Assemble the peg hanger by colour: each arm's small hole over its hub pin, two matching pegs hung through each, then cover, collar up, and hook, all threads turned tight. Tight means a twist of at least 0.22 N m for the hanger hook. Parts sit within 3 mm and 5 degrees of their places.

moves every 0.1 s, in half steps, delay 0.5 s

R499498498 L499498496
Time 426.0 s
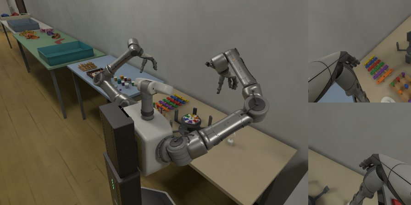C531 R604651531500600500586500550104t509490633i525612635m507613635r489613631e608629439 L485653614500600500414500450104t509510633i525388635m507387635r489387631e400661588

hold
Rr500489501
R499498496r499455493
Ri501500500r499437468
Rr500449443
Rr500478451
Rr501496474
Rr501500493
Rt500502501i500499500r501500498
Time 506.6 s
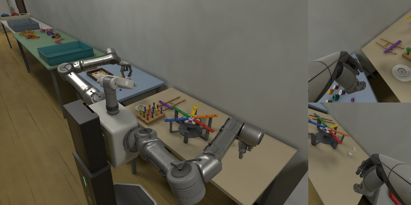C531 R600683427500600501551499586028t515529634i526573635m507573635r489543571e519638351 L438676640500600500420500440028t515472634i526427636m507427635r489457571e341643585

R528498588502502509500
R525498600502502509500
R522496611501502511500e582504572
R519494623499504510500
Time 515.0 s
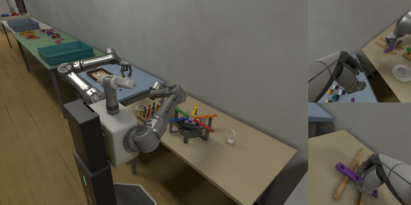C531 R520731618501600500577500563016t516534634i525567635m506567635r489543567e528653519 L438676641500600500420500440028t515472634i526427636m507427635r489457571e341643585

R506406471500484500500t500515496i498493498m499492497r500501498e526442464
R513418452500474500500t500514496i499494498m500493497e547442446
R521442429499462502500t500512496r500501499e573454426
R524466411499452502500t500511496i499495498m500494497r500501499e588468410
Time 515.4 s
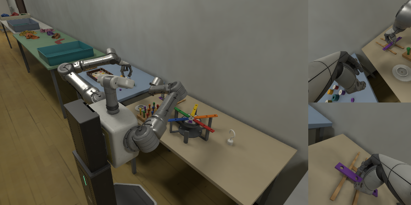C531 R520720618501600500577499564017t516534634i526567635m507567635r489544563e528648518 L438676641500600500420500440028t515472634i526427636m507427635r489457571e341643585

R527486400498446501500t500511497
R528496396498442501500t500513497
R528500396499442502500t500518495i499492498m499492497
R528500396499442502500t501520493m499491496e566502391
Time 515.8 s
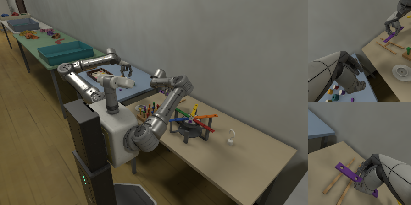C531 R522701610501600501567499574017t516534634i526567635m507567635r489545561e535634510 L438676641500600500420500440028t515472634i526427636m507427635r489457571e341643585

R528502396498442501500t500519494i499491498 L499498498
R528502396498442501500t500517495
R528502396498442501500t500516495i499492497m500491497
R528500396498442501500t499515495m500492497
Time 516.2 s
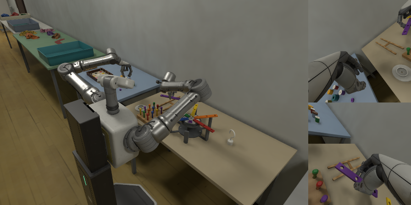C531 R528698589501600501531499595017t516533634i525567635m507567635r489546560e555629487 L438676641500600500420500440028t515472634i526427636m507427635r489457571e341643585

R528500396498442501500t499513496i499494498m500493498
R528500396498442501500t499513496
R528502396498440501500t499513496
R528502396498440501500t499513496
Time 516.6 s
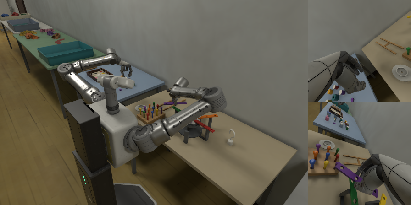C531 R534698567501600501488499599017t516534634i525567635m506567635r489546560e568629463 L438676641500600500420500440028t515472634i526427636m507427635r489457571e341643585

R527500398498442501500t499512496e510536440
R526500401498444501500t499512497i500495499e505528450
R522502411496450501500t499512497m500494497e502520461
R520506425496458501500t499513496
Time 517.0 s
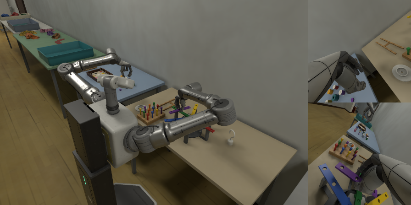C531 R540698545501600501447500585017t516534634i525567635m507567635r489546560e574633441 L438676641500600500420500440028t515472634i526427636m507427635r489457571e341643585

R514520446496470501500t499512496
R509532465498482501500t498511497
R505534483498490501500t498511497
R500526492t498512496
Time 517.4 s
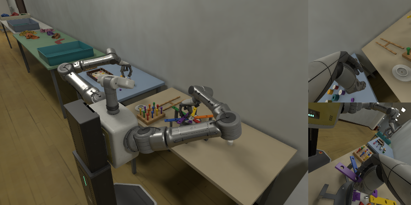C531 R546698523501600502417500555017t516533634i526567635m507567635r489546560e576641426 L438676641500600500420500440028t515472634i526427636m507427635r489457571e341643585

R499514496t499513496i499495498
R499504498t499513496
Rt499514496i499494498m499493497
Rt499516496i499493498m499492497
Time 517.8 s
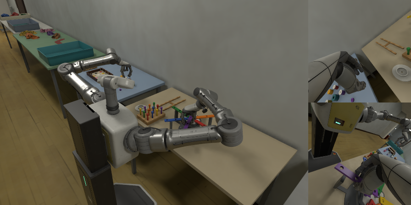C531 R549703513500600501408500538017t516533634i526567635m507567635r489546560e577645420 L438676641500600500420500440028t515472634i526427636m507427635r489457571e341643585

Rt499517495i499492498m499491497
Rt499517495
Rt499516495i499493498
R500500500t498514496i499494498m500492497
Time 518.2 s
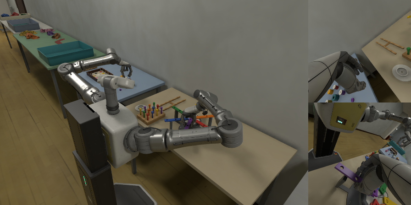C531 R549706513500600500407500537017t516533634i526567635m507567635r489546560e577647421 L438676641500600500420500440028t515472634i526427636m507427635r489457571e341643585

Rt498512496i499495498m500493497
Rt498511497m500494497
Rt498510497i499496499
Rt498512497
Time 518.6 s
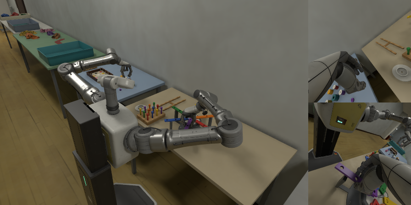C531 R549706513500600500407500537017t516534634i526567635m507567635r489546560e577647421 L438676641500600500420500440028t515472634i526427636m507427635r489457571e341643585

R499500496502496501500t498514496i499495498m499493497
R499504496504490499500t498514496i499494498
R501508498504490499500t498514496
R501508498t498515496m500492497
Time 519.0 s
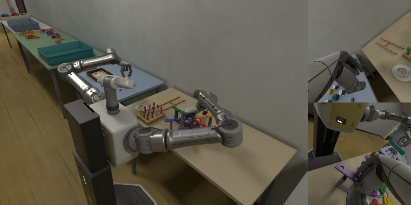C531 R549706513500600500407500537017t516533634i526567635m507566635r489546560e577647421 L438676641500600500420500440028t515472634i526427636m507427635r489457571e341643585

Rt498515495i499493498
R501502496t498515495
Rt498515496
R503500497t498515496
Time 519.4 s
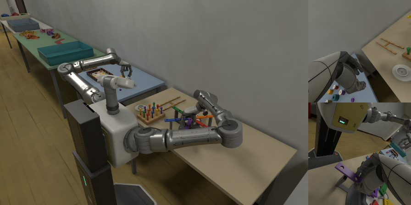C531 R549707513500600502406500533017t516533634i526567635m507566635r489546560e577648421 L438676641500600500420500440028t515472634i526427636m507427635r489457571e341643585

R503500497t498515496
R499502498t498515496i499494499
Rt498514496m499493497
R497500497t498513496i499495498
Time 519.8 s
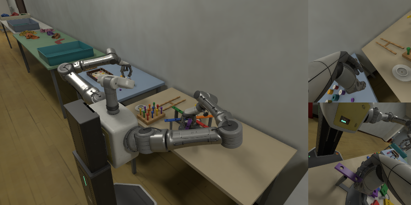C531 R549708513500600502405499532017t516533634i526567635m507566635r489546560e578649421 L438676641500600500420500440028t515472634i526427636m507427635r489457571e341643585

R497502497500502500500t497511497i499495499m499494498
R496504499500504500500t497510497i499496499m500495498
R498502499500504500500t497509497
Rt497509497
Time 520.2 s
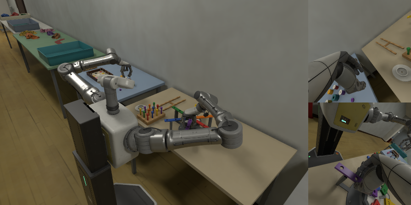C531 R549709513500600502405499532017t516533634i526567635m507566635r489546560e578649421 L438676641500600500420500440028t515472634i526427636m507427635r489457571e341643585

Rt497509498i500497499
Rt497511497i500496499
Rt497513497i500495499m500494498
Rt497512497
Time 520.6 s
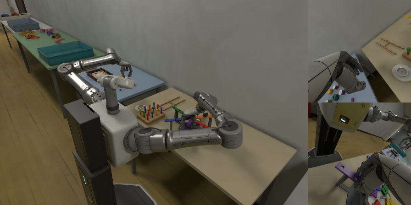C531 R549709513500600502406499534018t516533634i525567635m507567635r489546560e578649421 L438676641500600500420500440028t515472634i526427636m507427635r489457571e341643585

Rt497512497
Rt497509497i499496498m499495498 L499498498
Rt497508498i499497499m499496499 L498498499
Rt498507498i499498499 L496498501
R499500498t498509497i500497499m500496498r500500501
Rt498510497m500495498
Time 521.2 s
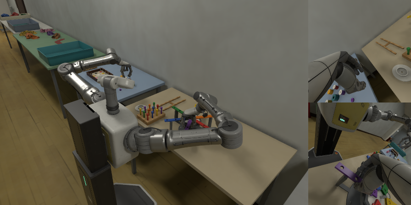C531 R549709513500600502406499534018t516533634i526567636m507566635r489546560e578649421 L438676641500600500420500440028t515472634i526427636m507427635r489457571e341643585

Rt498511497
Rt498515496i499495498m500494497
Rt498516495i499494498m500493497r500500499
Rt498516495
Rt498516495 L501496496
